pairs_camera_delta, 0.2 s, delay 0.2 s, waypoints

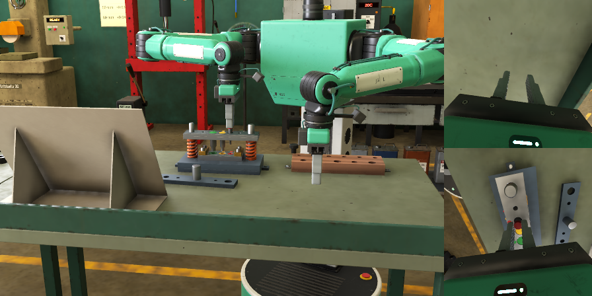R 25 -75 1507, 2 96 27, -18 27 -95, 14. L 221 66 1166, 1 96 27, -18 26 -95, 32. Base. Camera 474, -2 -96 -27

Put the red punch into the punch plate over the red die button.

R: position x=+0 y=+17 z=+5 rotation rx=-0.2 ry=+0.4 rz=-0.1 grip=-14 | L: position x=+0 y=+0 z=-1 rotation rx=-0.3 ry=-0.4 rz=-0.2 | base forward=+0 left=+0 turn_left=-0.1
